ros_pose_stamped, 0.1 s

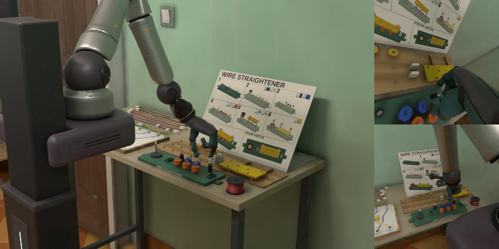R 464 -35 63, -1 -1 -100, 76 -65 0, 19, tips 15 23 125, 16 70 126, 6 44 74, -10 40 66, -21 39 59. Base. Camera -634 -1068 632, 67 68 -30, 71 -70 0
pose: {position: {x: 0.4639, y: -0.0355, z: 0.0630}, orientation: {x: 0.909, y: 0.418, z: -0.009, w: 0.002}}
gripper: {position: 0.0188}
thumb: {thumb_x: 0.0154, thumb_y: 0.0232, thumb_z: 0.1245}
index: {index_x: 0.0156, index_y: 0.0701, index_z: 0.1259}
middle: {middle_x: 0.0061, middle_y: 0.0437, middle_z: 0.0740}
ring: {ring_x: -0.0097, ring_y: 0.0404, ring_z: 0.0661}
little: {little_x: -0.0213, little_y: 0.0388, little_z: 0.0594}
base: {forward: 0.0000, left: 0.0000, turn_left: 0.000}

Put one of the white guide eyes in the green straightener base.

pose: {position: {x: 0.4911, y: -0.0235, z: 0.0635}, orientation: {x: 0.960, y: 0.279, z: -0.002, w: -0.002}}
gripper: {position: 0.0182}
thumb: {thumb_x: 0.0154, thumb_y: 0.0233, thumb_z: 0.1245}
index: {index_x: 0.0155, index_y: 0.0698, index_z: 0.1258}
middle: {middle_x: 0.0061, middle_y: 0.0439, middle_z: 0.0742}
ring: {ring_x: -0.0097, ring_y: 0.0406, ring_z: 0.0656}
little: {little_x: -0.0211, little_y: 0.0388, little_z: 0.0594}
